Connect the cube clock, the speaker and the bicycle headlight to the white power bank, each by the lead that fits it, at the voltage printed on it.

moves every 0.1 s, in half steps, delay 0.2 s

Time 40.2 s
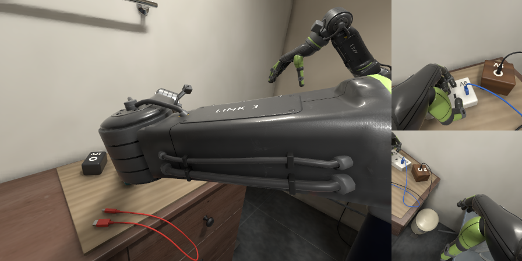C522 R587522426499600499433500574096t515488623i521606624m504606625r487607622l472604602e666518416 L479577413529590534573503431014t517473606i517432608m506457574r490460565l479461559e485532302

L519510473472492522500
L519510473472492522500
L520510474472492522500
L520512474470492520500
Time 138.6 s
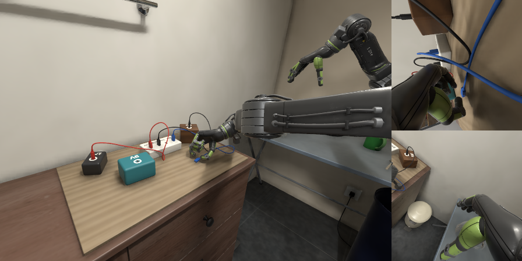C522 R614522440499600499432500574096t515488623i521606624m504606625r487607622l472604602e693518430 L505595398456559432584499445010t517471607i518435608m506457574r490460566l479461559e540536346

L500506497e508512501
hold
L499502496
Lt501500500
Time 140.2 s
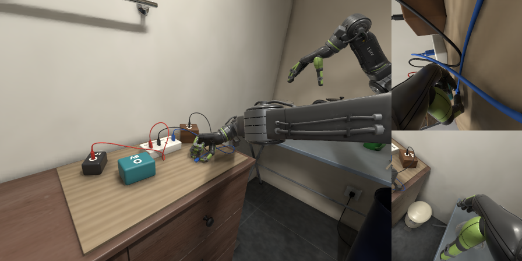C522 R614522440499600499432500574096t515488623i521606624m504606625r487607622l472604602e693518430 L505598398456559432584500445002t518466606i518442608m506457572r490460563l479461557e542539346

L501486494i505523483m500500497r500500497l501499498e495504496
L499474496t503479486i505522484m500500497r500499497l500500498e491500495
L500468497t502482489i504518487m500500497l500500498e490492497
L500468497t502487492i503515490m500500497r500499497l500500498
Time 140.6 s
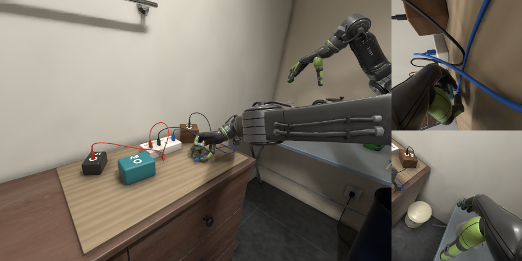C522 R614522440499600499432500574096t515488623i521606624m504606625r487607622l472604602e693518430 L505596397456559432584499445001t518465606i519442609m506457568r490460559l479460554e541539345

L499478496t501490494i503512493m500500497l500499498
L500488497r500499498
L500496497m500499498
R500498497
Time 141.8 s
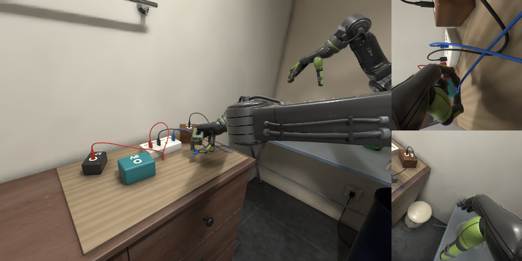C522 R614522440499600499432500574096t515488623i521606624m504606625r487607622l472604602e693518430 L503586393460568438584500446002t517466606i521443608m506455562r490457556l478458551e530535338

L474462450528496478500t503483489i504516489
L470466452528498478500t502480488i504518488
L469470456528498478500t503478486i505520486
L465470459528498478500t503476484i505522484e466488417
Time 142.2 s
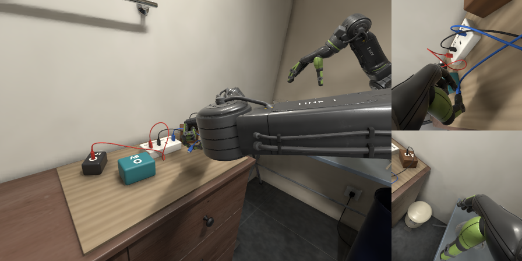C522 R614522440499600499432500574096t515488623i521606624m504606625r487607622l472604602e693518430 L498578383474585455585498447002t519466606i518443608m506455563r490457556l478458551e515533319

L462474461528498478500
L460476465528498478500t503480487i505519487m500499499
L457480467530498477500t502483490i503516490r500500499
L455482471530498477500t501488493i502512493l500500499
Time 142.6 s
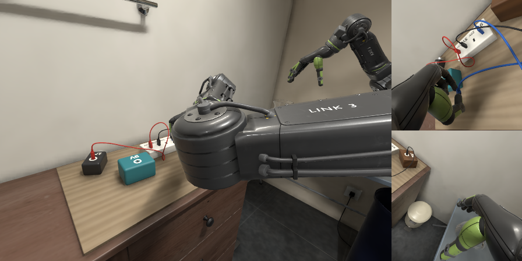C522 R614522440499600499432500574096t515488623i521606624m504606625r487607622l472604602e693518430 L491573376490596474585495447002t519466607i518443608m506455563r490457556l478458551e507531301

L452484477527500476500t501489494i502511494
L448486479527500476500
L447492483528500478500l500500501
L445496484528500478500t501487493i502512493r500500501
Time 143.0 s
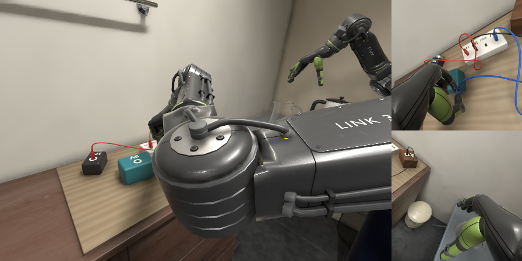C522 R614522440499600499432500574096t515488623i521606624m504606625r487607622l472604602e693518430 L481569371508600496584491446003t519466607i518443608m506454562r490457555l478458550e505531285

L442504487528500478500
L441510490528498478500t501485491i503514491m500501501l501500500
L443516491528498478500t501487493i502512493m500501500
L445520494527500479500t501485491i503514491
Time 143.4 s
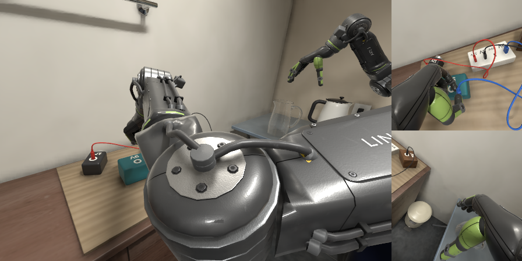C522 R614522440499600499432500574096t515488623i521606624m504606625r487607622l472604602e693518430 L469570369525595517582488444003t519466607i518443608m506454562r490457556l477458551e505532277

L458524497521500484500t501489494i502511494r500499499
L473526498513500490500t501486492i503513492
L488520497506500495500t501484490i503515490
L498512497
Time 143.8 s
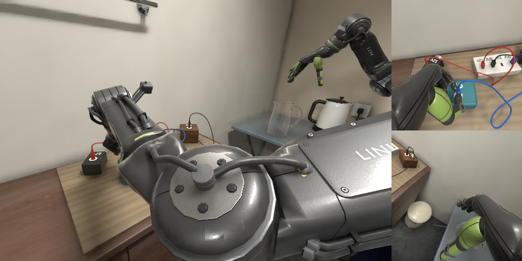C522 R614522440499600499432500574096t515488623i521606624m504606625r487607622l472604602e693518430 L459574369538587532581486443002t519466607i518443608m506455562r490457556l478458551e506535278

Lt501487492i503512492
Lt501489494i502511493
L502498499
hold
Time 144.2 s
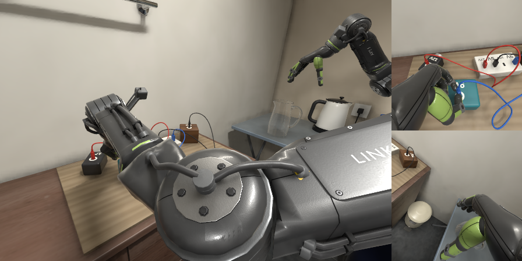C522 R614522440499600499432500574096t515488623i521606624m504606625r487607622l472604602e693518430 L458577369539585534580486442002t519466606i518443608m506455562r490456555l478458550e507537279

hold
hold
L503496500
L504496502
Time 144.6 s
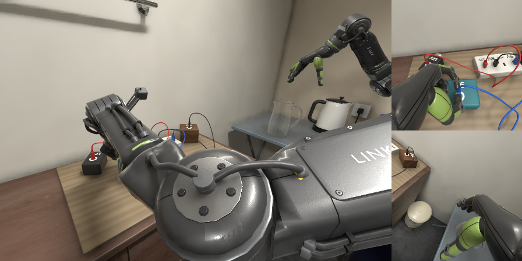C522 R614522440500600499432500574096t515488623i521606624m504606625r487607622l472604602e693518430 L458577369539586534581486442002t518466606i524443609m506455562r490456555l478458550e507537279

Lt503489494i497512492
hold
hold
Li502510494
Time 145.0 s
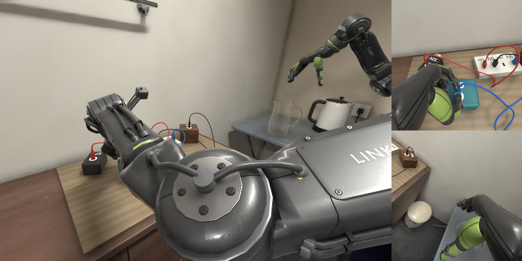C522 R614522440499600499432500574096t515488623i521606624m504606625r487607622l472604602e693518430 L458577369539586534580486442002t518466606i519443608m506455562r490456555l478458550e507537280

hold
hold
hold
hold
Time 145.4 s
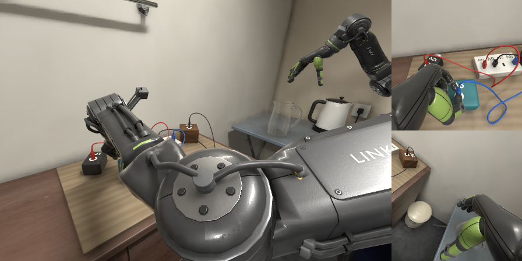C522 R614522440499600499432500574096t515488623i521606624m504606625r487607622l472604602e693518430 L458577369539586534580486442002t519466607i518443608m506455562r490456555l478458550e507537280

hold
hold
hold
hold
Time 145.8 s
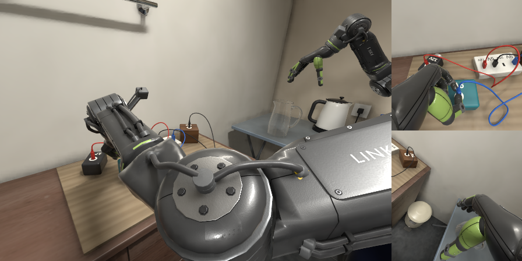C522 R614522440499600499432500574096t515488623i521606624m504606625r487607622l472604602e693518430 L458577369539586534580486442002t519466607i518443608m506455562r490456555l478458550e507537280

L502498499503506500500
L502500499508512501500
L500502500511516501500
L500500500512520503500
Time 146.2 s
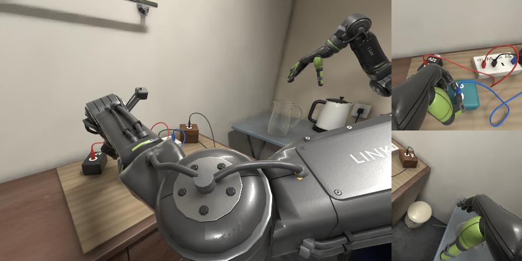C522 R614522440499600499432500574096t515488623i521606624m504606625r487607622l472604602e693518430 L458577369540585534579487440002t519466607i518443608m506455562r490456555l478458550e507537280

L502502499514522502500
L500502500514522502500
L501502502514522502500
L500502500512520503500t501487493i503512493
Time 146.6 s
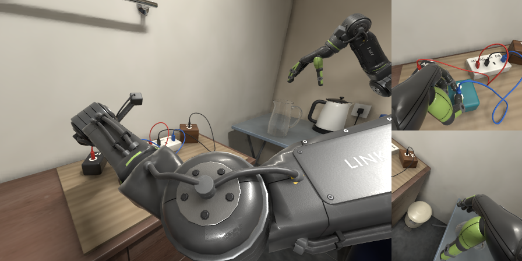C522 R614522440499600499432500574096t515488623i521606624m504606625r487607622l472604602e693518430 L458578369544582536569495427002t519466607i518443608m506455562r490456555l478458550e508539282

L502502499510518503500t501488494i502511494
L502500499508514501500
hold
hold
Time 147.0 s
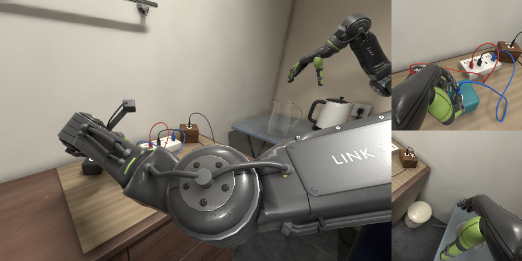C522 R614522440499600499432500574096t515488623i521606624m504606625r487607622l472604602e693518430 L458579370548580536557502418002t519466607i518443608m506455562r490456555l478458550e508540288

L502496499
hold
L502498499501502502500
L502500499501504502500
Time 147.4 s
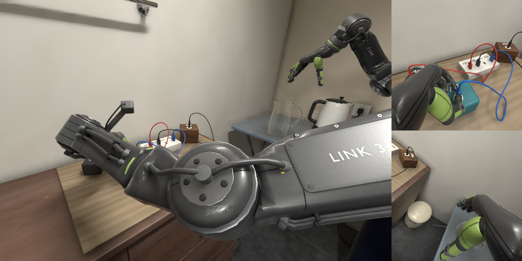C522 R614522440499600499432500574096t515488623i521606624m504606625r487607622l472604602e693518430 L458579370549579536556503417002t519466607i518443608m506455562r490456555l478458550e508540289

L502500499500504503500
L502502499
L502504499500502503500
L502506499
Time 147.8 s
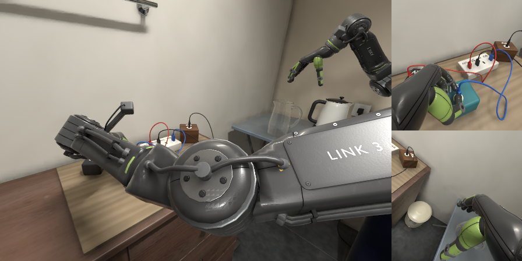C522 R614522440500600499432500574096t515488623i521606624m504606625r487607622l472604602e693518430 L458579370549580535554504416002t519466607i518443608m506455562r490456555l478458550e508539290

L502510499
L502512499t501486492i503513492
L502514499t501484490i504515490
Lt501481489i504517489
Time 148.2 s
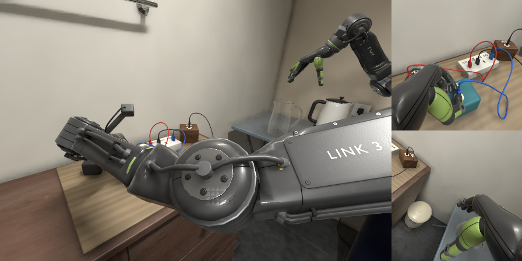C522 R614522440499600499432500574096t515488623i521606624m504606625r487607622l472604602e693518430 L458580370548580535553505416002t519466606i518443608m506455562r490456555l478458550e508539291

Lt501479487i504519486
Lt501477485i505521484
Lt501476484i505522483
hold
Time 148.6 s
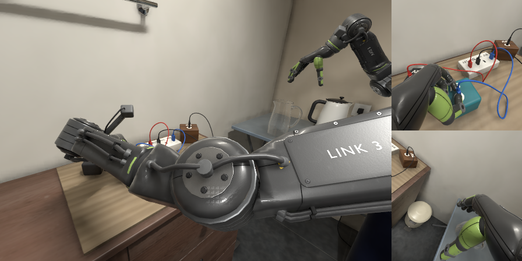C522 R614522440499600499432500574096t515488623i521606624m504606625r487607622l472604602e693518430 L457581370548580535553505416002t519466606i519443608m506455562r490456555l478458550e508539292

L506510501
L507514502
L507518502
L508522504
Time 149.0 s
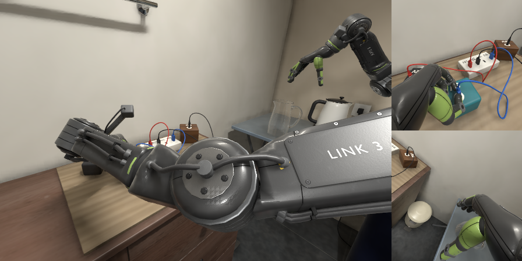C522 R614522440499600499432500574096t515488623i521606624m504606625r487607622l472604602e693518430 L457581370548580536554505416002t519466606i519443608m506455562r490456555l478458550e508540292

L508524504
hold
L507516502
hold
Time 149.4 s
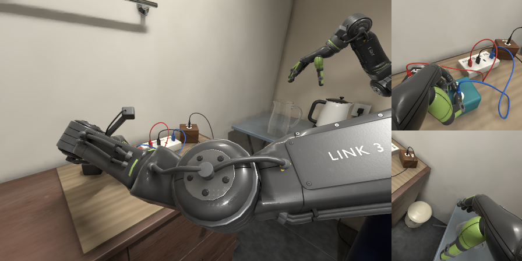C522 R614522440499600499432500574096t515488623i521606624m504606625r487607622l472604602e693518430 L458582370548580536554506416002t519466606i519443608m506455562r490456555l478458550e509540292

hold
L507514502t501486493i503514492
L506512501t500499499i500502499
L504508499t500502500i500498500
L503504500500500500500t500504500i500496500
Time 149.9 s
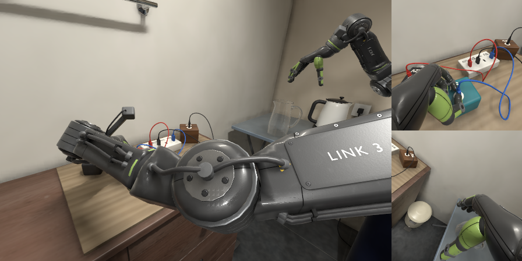C522 R614522440499600499432500574096t515488623i521606624m504606625r487607622l472604602e693518430 L458582370548580536554505416002t519466606i518443608m506455562r490456555l478458550e509540292

L502498499t500507502i500493500m500501502r500501502l500501501
L500490497t499506502m500501506r500501504l500501503
L502490496501500502500t498502500i499497500m500500507r500502506l501502506
L503492498t499498499m500500506r500501503l500501504
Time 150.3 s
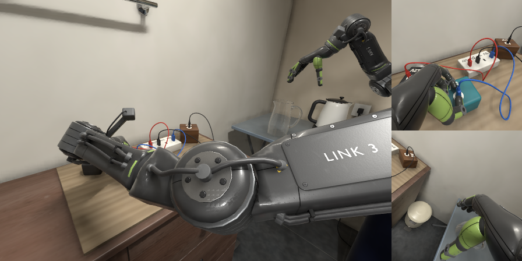C522 R614522440500600499432500574096t515488623i521606624m504606625r487607622l472604602e693518430 L458582370548580535553505416010t519471607i518437608m506456563r490457557l478459551e509540291

L500494497m500500506r500503504
L498490497i500501500r500501504l500500502
L492480493m500500503r500501504
L487470487t499506500i499494500
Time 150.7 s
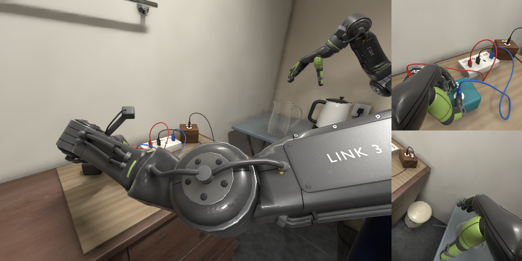C522 R614522440499600499432500574096t515488623i521606624m504606625r487607622l472604602e693518430 L457581370547581536553506416010t518471606i517435608m506456572r490460562l478460556e509540291

L487456480t497515505i497482505r500500502l501500502
L488444474t498519513i497475516r500500501e488472481
L493436462t499525516i499470515e489474463
L502430450t500528510i501479507l500501501e492480448
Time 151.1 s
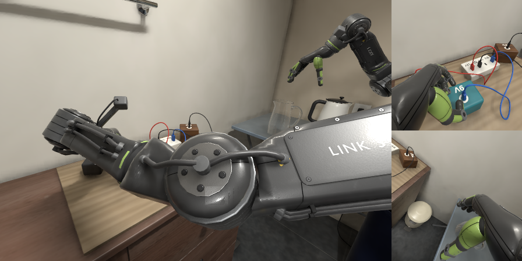C522 R614522440500600499432500574096t515488623i521606624m504606625r487607622l472604602e693518430 L454574367547581536553506416026t516481610i515423613m506456574r490460566l479460558e507537290

L505426438t501521503i501489500
L507428431t499510500i500495499
L509428430
L509428430
